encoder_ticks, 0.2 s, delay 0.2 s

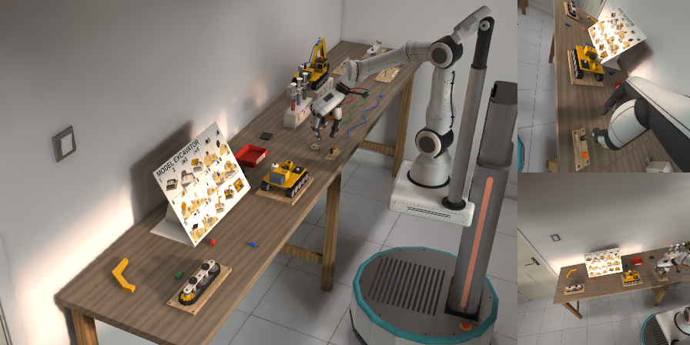R joints 18 -5 126 29 59 -107, 502 -10 114, 1 0 -100, 70 72 0, 22, tips 22 33 176, 22 92 178, 9 62 105, -14 57 93, -30 56 84. Torso joints 426. Base. Camera -134 2365 1447, 31 -79 -53, -93 -37 0
2258,1993,3479,2381,2717,828,22,22,33,176,22,92,178,9,62,105,-14,57,93,-30,56,84,426,0,0,2048

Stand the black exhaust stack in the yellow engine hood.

2329,1997,3523,2389,2725,744,16,22,39,176,22,89,177,9,61,105,-14,57,93,-30,55,84,426,0,0,2048
